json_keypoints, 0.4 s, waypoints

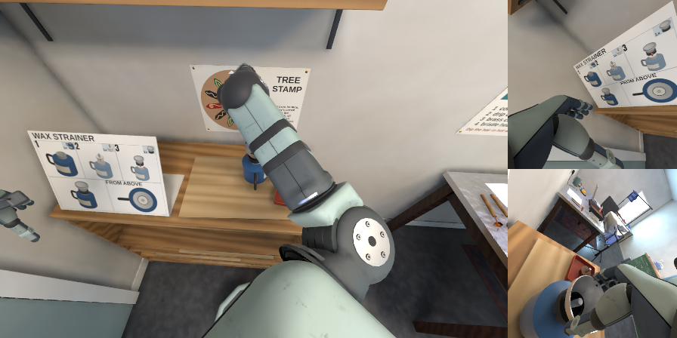R 444 -391 175, -1 0 -100, -98 -21 1, 73, tips 13 -2 105, 18 83 106, 3 83 105, -11 80 102. L 533 175 298, 0 0 -100, -100 0 0, 81, tips 13 10 103, 18 -89 104, 3 -89 105, -11 -90 102. Base. Head -44 52. Camera 110 -52 660, 44 -42 -79, -69 -72 0
{"right": {"points": [445.9, -390.7, 294.5, 489.7, -381.0, 174.0, 399.1, -400.2, 175.1], "thumb": [13.0, -2.4, 104.9], "index": [17.6, 83.0, 106.0], "middle": [3.2, 82.8, 105.2], "ring": [-10.7, 79.8, 102.0]}, "left": {"points": [533.0, 174.6, 417.8, 482.4, 174.6, 297.9, 583.0, 174.6, 297.7], "thumb": [12.6, 10.3, 103.3], "index": [17.7, -89.0, 104.3], "middle": [3.4, -89.5, 105.3], "ring": [-10.6, -90.1, 102.1]}, "base": [0.0, 0.0, 0.000], "head": [-0.767, 0.914]}

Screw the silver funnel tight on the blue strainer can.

{"right": {"points": [445.5, -391.0, 294.6, 481.0, -383.2, 174.2, 407.1, -398.7, 175.1], "thumb": [14.1, 30.8, 103.3], "index": [16.8, 66.4, 108.0], "middle": [3.5, 69.8, 104.2], "ring": [-10.7, 73.0, 102.9]}, "left": {"points": [532.6, 174.5, 417.8, 482.2, 174.5, 297.8, 582.8, 174.5, 297.7]}, "base": [0.0, 0.1, 0.000]}
